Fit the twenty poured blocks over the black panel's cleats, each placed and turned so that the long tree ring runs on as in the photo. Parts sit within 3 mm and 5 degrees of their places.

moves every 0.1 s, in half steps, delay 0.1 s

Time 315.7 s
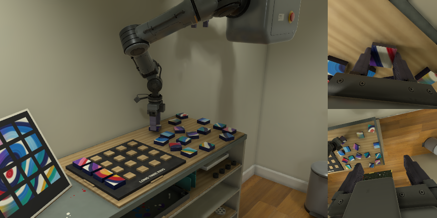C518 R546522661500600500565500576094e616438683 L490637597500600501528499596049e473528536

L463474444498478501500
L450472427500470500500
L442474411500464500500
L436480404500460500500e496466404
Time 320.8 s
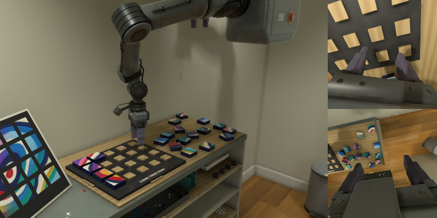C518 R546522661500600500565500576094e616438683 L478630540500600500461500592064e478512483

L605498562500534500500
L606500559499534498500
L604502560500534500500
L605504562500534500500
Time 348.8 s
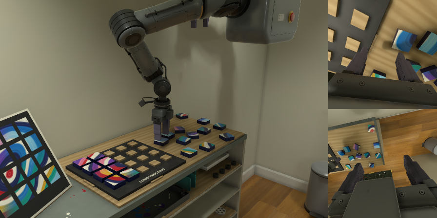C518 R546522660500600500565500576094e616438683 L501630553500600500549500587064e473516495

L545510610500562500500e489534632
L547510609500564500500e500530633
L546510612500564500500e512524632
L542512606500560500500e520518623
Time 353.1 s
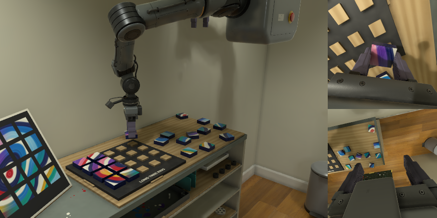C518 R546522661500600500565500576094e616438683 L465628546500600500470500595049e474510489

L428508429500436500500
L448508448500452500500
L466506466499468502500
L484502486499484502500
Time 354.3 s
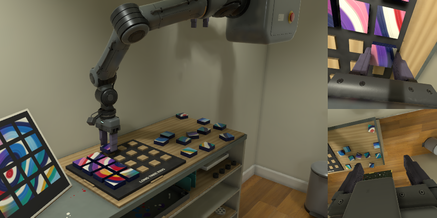C518 R546522661500600500565500576094e616438683 L447635529500600500424500565049e477512485

L500518500
L500512500
L500506500
hold
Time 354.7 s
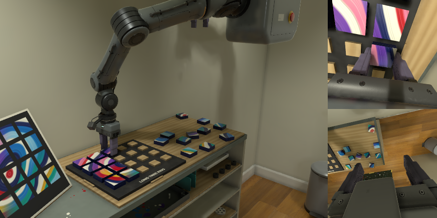C518 R546522661500600500565500576094e616438683 L447639529500600500424500565049e476514487

hold
L500500500500500500510
L500500500500500500509
hold
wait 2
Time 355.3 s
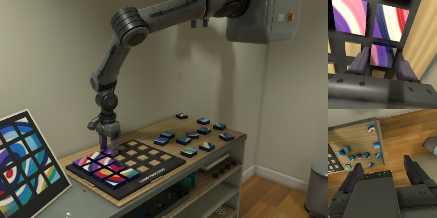C518 R546522661500600500565500576094e616438683 L447639529500600500424500565058e476514487

hold
L500498500
L500490500
L500478500
L500468500
L501462502500500500506
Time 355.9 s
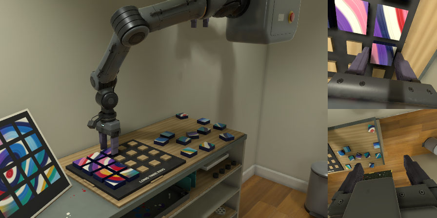C518 R546522661500600500565500576094e616438683 L447637529500600500424500565058e476513486

L517474510500494500500
L538490523500488500500
L563496538500482500500e499500502
L579494551500476500500e494500510
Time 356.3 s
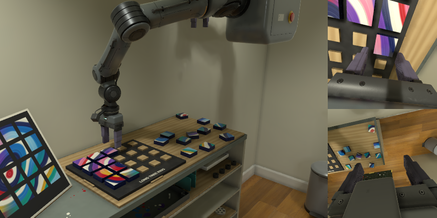C518 R546522660500600500565500576094e616438683 L451631531500600500421500562064e477510483

L594494561500472500500e494510516
L606496566499468498500
L610498567499468498500
L606500568500468500500
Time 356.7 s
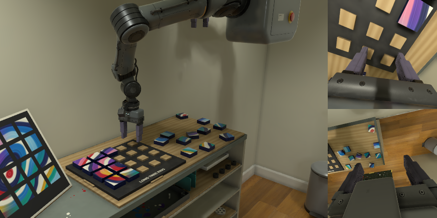C518 R546522661500600500565500576094e616438683 L472630544500600500410500544064e476512487

L606502568500466500500
L609504569500466500500e490548569
L609508569500468500500e494552581
L609510569499468498500e502558589
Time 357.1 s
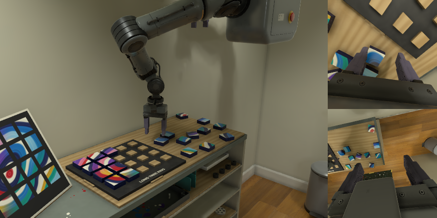C518 R546522660500600500565500576094e616438683 L496630559499600500402500520064e474522498

L611512569499466498500e512564594
L606514568500466500500e523566597
L598514562500470500500e530562593
L588512554500474500500e535554581
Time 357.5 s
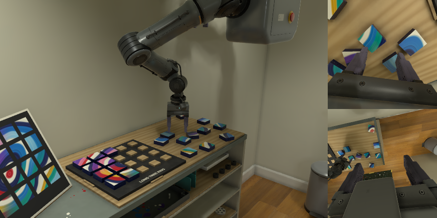C518 R546522661500600500565500576094e616438683 L520633574500600500400500495064e477536519

L563510540500480500500e531538560
L542508525500486500500e522522540
L518504512
hold
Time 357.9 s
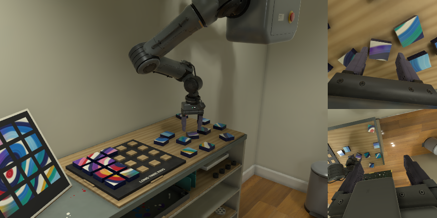C518 R546522661500600500565500576094e616438683 L534635583500600500402500479064e484545533

hold
hold
hold
L500518500
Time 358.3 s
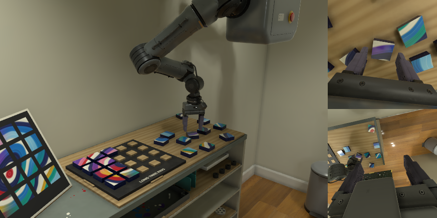C518 R546522661500600500565500576094e616438683 L535635584500600500402500479064e484545534

L500534500
L499532498
L498522501
L500512500
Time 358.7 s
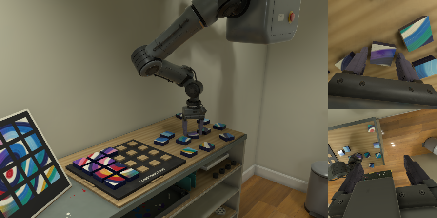C518 R546522661500600500565500576094e616438683 L535641584500600500402500479064e485547533

hold
L500500500
L498500501500500500476
hold
L500500500
hold
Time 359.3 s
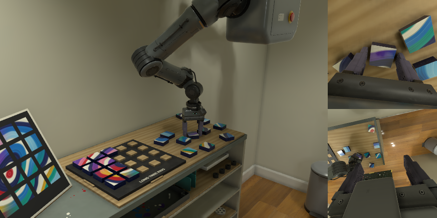C518 R546522661500600500565500576094e616438683 L535642584500600500402500479064e486547533

hold
hold
hold
hold
L500474500
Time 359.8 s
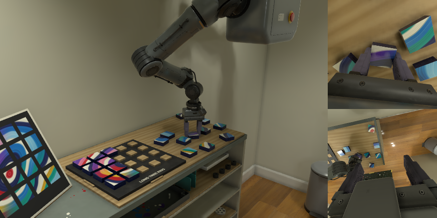C518 R546522661500600500565500576094e616438683 L535642584500600500402500479049e486547533

L498452499500502500500
L485458490500512500500
L472474475500526500500
L455476459500542500500
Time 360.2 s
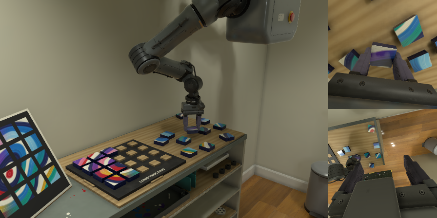C518 R546522661500600500565500576094e616438683 L533634582500600500401500486049e483544532

L439474446500556500500
L426476438500568500500e462436423
L420480431500576500500e469430413
L418484430500578500500
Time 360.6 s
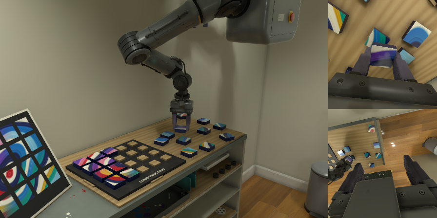C518 R546522661500600500565500576094e616438683 L519629570500600500405500531049e476533518

L417488428500578500500
L418494430500578500500
L418498430500578500500
L418500430500578500500
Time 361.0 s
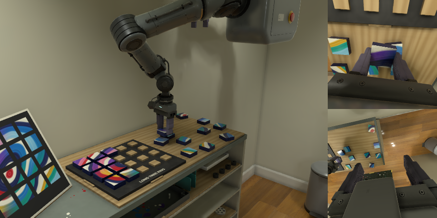C518 R546522661500600500565500576094e616438683 L503627556500600500433500574049e474519498

L419500427500580500500
L417504428501580502500
L418506430501578502500
L418508430500578500500
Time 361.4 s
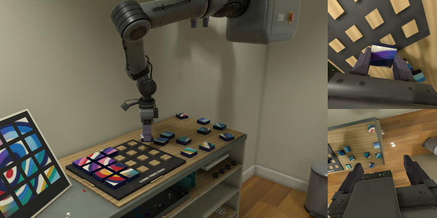C518 R546522661500600500565500576094e616438683 L482627538500600500494500600049e478510482

L418508432500578500500
L425508434500572500500e509480481
L436508443501564502500
L451506458501548502500
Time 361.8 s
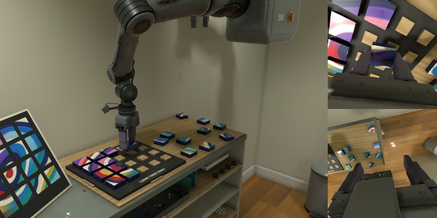C518 R546522661500600500565500576094e616438683 L465629523500600500548500588049e481505476

L469506471500530500500
L484502488500516500500
hold
hold
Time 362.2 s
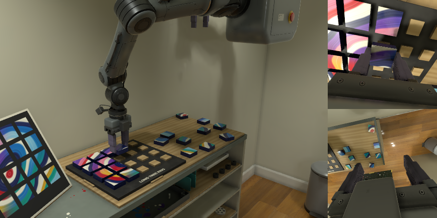C518 R546522661500600500565500576094e616438683 L459630518500600500565500576049e482504474

hold
hold
hold
L501502502
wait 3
L500518500
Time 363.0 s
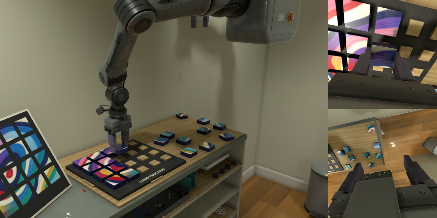C518 R546522661500600500565500576094e616438683 L459630518500600500565500576049e482504474

L498536501
L501536502
L500526500
L499518498
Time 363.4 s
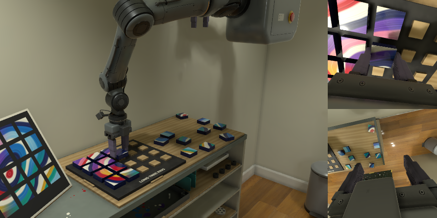C518 R546522661500600500565500576094e616438683 L459636519500600500565500576049e480507478

L500514500
hold
hold
hold
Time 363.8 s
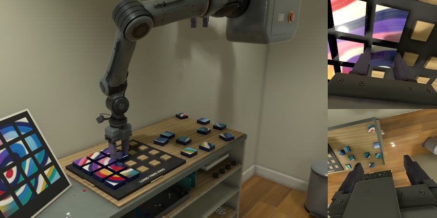C518 R546522661500600500565500576094e616438683 L459639518500600500565500576049e479509479

L500500500500500500510
L500500500500500500505
hold
hold
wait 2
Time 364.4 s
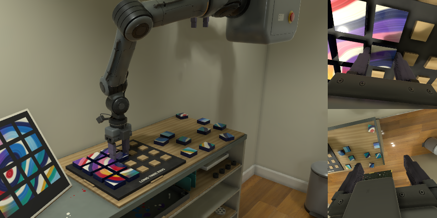C518 R546522661500600500565500576094e616438683 L459639518500600500565500576054e479509479

L500498500
L500490500
L500478500
L500468500
L501464504500500500510
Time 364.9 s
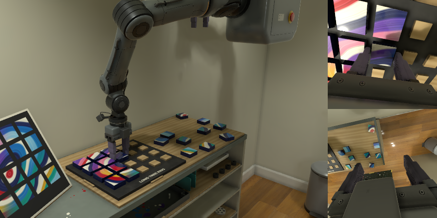C518 R546522661500600500565500576094e616438683 L459637518500600500565500576054e480507478

L509476518499490498500
L520490540499476498500
L534496567499460498500
L545496585497448497500e474518547
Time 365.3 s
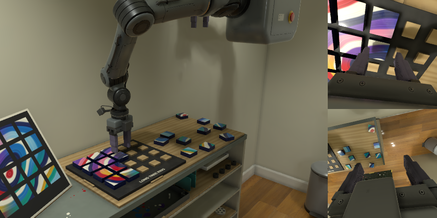C518 R546522661500600500565500576094e616438683 L461631523501600500558499581064e480506477

L553496601497438497500e469522561
L557494613499432496500
L562496616500428494500
L560498618501428496500
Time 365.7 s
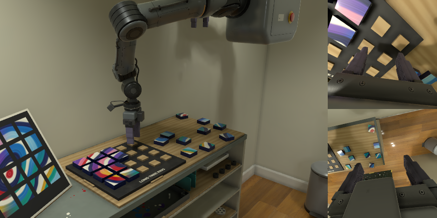C518 R546522661500600500565500576094e616438683 L473630544503600500516500599064e475511489

L560498618501428496500
L560498618501428496500e490540588
L560500616501428496500e494540591
L558502617503428495500e503542591
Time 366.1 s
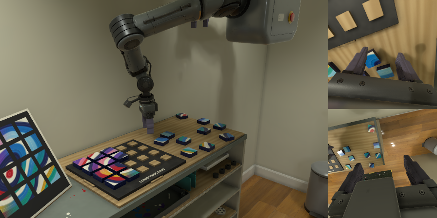C518 R546522661500600500565500576094e616438683 L484630567506600503469499595064e471520507

L560504616503428495500
L560504618503428497500
L558506619503428497500
L558506617503428497500
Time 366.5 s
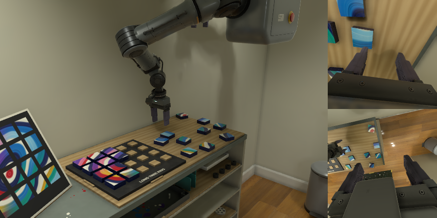C518 R546522661500600500565500576094e616438682 L499630597506599508419500559064e474530527

L558508617504430499500
L558510617506430500500e554538597
L556510617506428500500e563532599
L553510614504430501500
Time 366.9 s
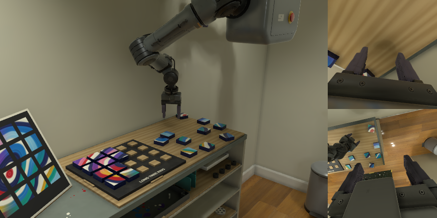C518 R546522661500600500565500576094e616438682 L512632623501599513400500509064e484540548

L553510606504436501500
L547508593504442501500
L531506566502456501500
L518504543502472501500
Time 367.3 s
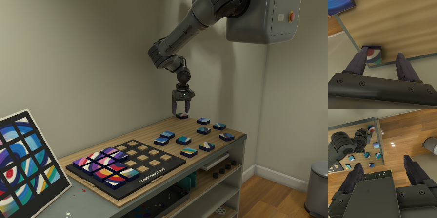C518 R546522661500600500565500576094e616438683 L524634646494599515408500460064e501546569

L508502521502488501500
hold
hold
L500500500500500500500
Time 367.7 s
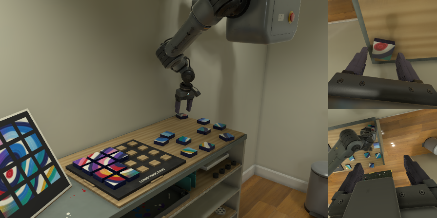C518 R546522661500600500565500576094e616438683 L526635652491599515414500448064e507546574

L500500500
L500510500
L498526501
L498534501500502500500
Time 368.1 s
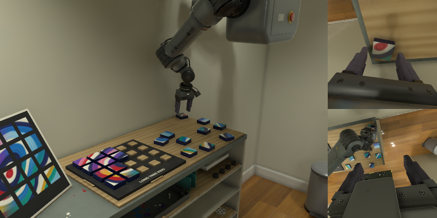C518 R546522661500600500565500576094e616438683 L526635652491598515414500448064e507546574

L500528500
L500518500
hold
hold
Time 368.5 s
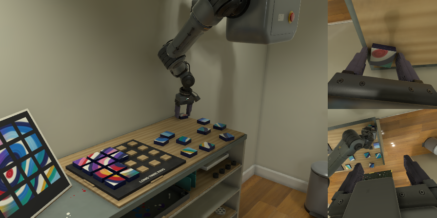C518 R546522661500600500565500576094e616438683 L526642652492599515414500449064e509547574

L499500498500500500476
hold
L500500500
hold
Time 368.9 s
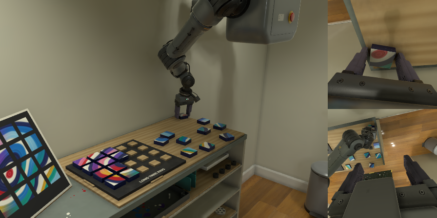C518 R546522661500600500565500576094e616438683 L526642652492599515414500449064e509548574

hold
hold
hold
hold
L500476500e488490501
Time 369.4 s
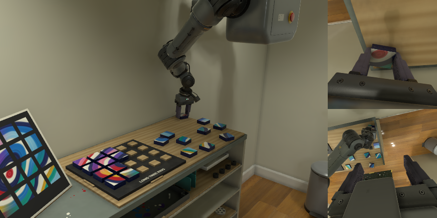C518 R546522661500600500565500576094e616438683 L526642652492599515414500449049e509548574

L499454496500502500500
L491458482500510500500
L485476463500522500500
L476482438500536500500
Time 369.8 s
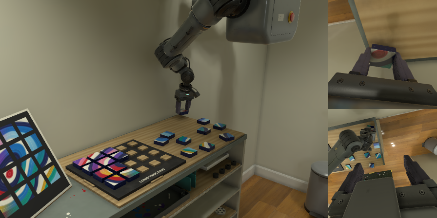C518 R546522661500600500565500576094e616438683 L525635650492598516412500452049e504546572

L468478417500546500500
L462478401498556501500
L459482391498562501500e423468403
L458486387499564498500e429460397
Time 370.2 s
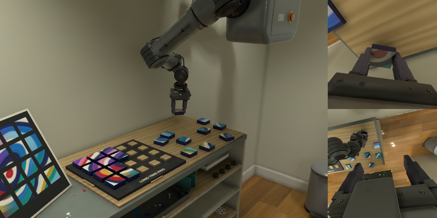C518 R546522661500600500565500576094e616438683 L519630633497598518401499484049e490543556

L458488387499566498500
L458490387500566500500
L457494385500564500500
L457496385499564498500
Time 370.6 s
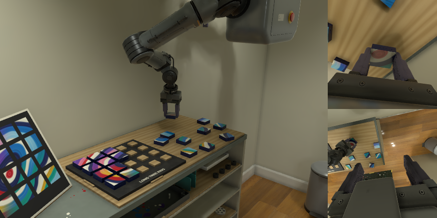C518 R546522661500600500565500576094e616438683 L509627608505598517406499534049e476535532

L456496388499564498500
L455498386498564501500
L457500385500566500500e494450419
L457502385500566500500
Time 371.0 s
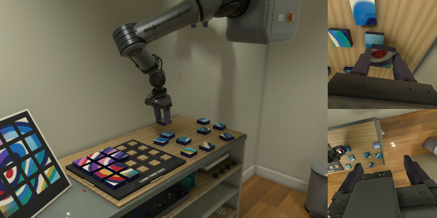C518 R546522661500600500565500576094e616438683 L500626583513598512433500574049e472525510

L455502386500564500500
L455504384500564500500
L455506384500566500500
L455506384498566501500
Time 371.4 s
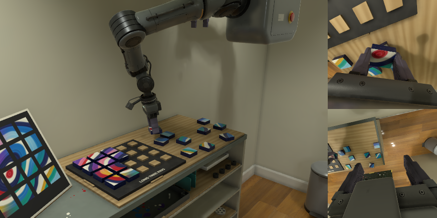C518 R546522661500600500565500576094e616438683 L490627557517598504476500597049e474515494

L455506386498564501500
L453508386500564500500
L455508386500564500500
L458508394500560500500
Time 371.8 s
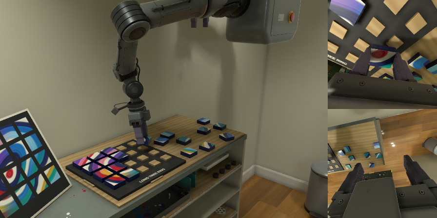C518 R546522661500600500565500576094e616438683 L480628531517598495526500597049e478509482

L462506409500552500500
L473504433500540500500
L482504457501526502500
L490502480501512502500
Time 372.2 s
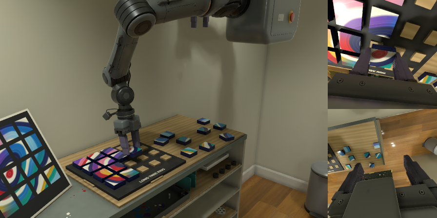C518 R546522660500600500565500576094e616438683 L472630511514598489561500579049e482505474

L498500494500504500500
L500500500
hold
L500502500
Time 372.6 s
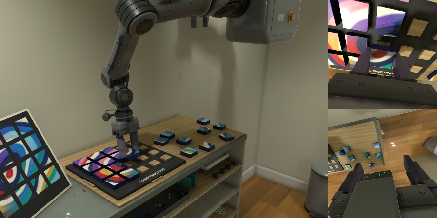C518 R546522661500600500565500576094e616438683 L471630508513598489565500576049e483505473

L500518500
L498534501e486512523
L499536502e488514522
L499526502
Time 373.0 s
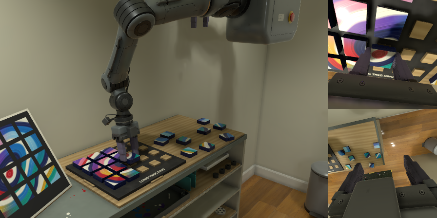C518 R546522661500600500565500576094e616438683 L470635509513598489565500576049e481506476

L502518499
L499512498
L498508501
hold
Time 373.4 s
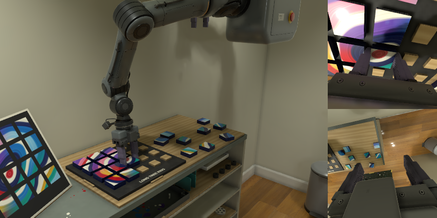C518 R546522660500600500565500576094e616438683 L471639508513598489565500576049e480509478

hold
hold
L500500500500500500510
L500500500500500500505
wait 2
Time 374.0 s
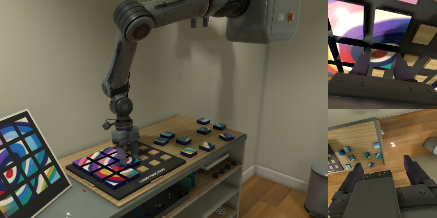C518 R546522661500600500565500576094e616438683 L470639508513598489565500576057e480509479

L500494500
L500484500
L500472500
L500464500
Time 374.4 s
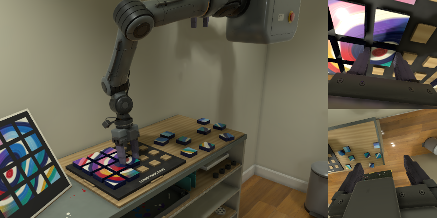C518 R546522661500600500565500576094e616438683 L471637509513598489565500576054e480508478

L506468507501506502510
L518482520502516501500
L534492538502528501500
L549494555503540503500
